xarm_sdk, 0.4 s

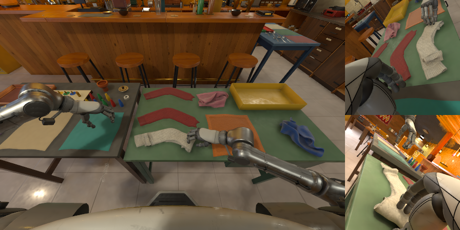R 410 -114 828, 15 36 -92, 35 85 39, 35, tips 14 25 134, 25 76 135, 6 77 135, -11 77 132. L 461 343 940, 0 0 -100, -50 87 0, 69, tips 12 -8 134, 25 -94 135, 7 -93 135, -11 -94 131. Base. Head 0 50. Camera 129 2 1396, 64 0 -77, 0 -100 0
right.set_servo_cartesian([410.2, -113.6, 827.8, 157.1, 0.0, 157.8])
right.set_gripper_position(288)
right.move_thumb(14.4, 25.2, 134.4)
right.move_index(24.8, 76.5, 135.4)
right.move_middle(6.4, 76.6, 135.4)
right.move_ring(-11.2, 77.1, 131.7)
left.set_servo_cartesian([460.9, 343.1, 939.9, 180.0, 0.2, -150.3])
left.set_gripper_position(568)
left.move_thumb(11.6, -8.1, 134.1)
left.move_index(25.0, -93.7, 135.5)
left.move_middle(6.6, -93.4, 135.4)
left.move_ring(-11.5, -94.2, 131.4)
base.move(0.0, 0.0, 0.0)
head.move(-0.1, 49.9)

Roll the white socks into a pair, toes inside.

right.set_servo_cartesian([407.1, -120.7, 828.8, 163.4, 0.1, 157.8])
right.set_gripper_position(361)
right.move_thumb(13.2, 20.0, 134.4)
right.move_index(24.8, 81.9, 135.4)
right.move_middle(6.5, 82.0, 135.4)
right.move_ring(-11.3, 82.5, 131.7)
left.set_servo_cartesian([460.9, 343.0, 939.9, 180.0, 0.2, -150.3])
left.move_thumb(11.4, -7.7, 134.0)
left.move_index(25.0, -94.1, 135.5)
left.move_middle(6.5, -93.3, 135.5)
left.move_ring(-11.4, -94.7, 131.3)
base.move(0.0, -0.2, 0.0)
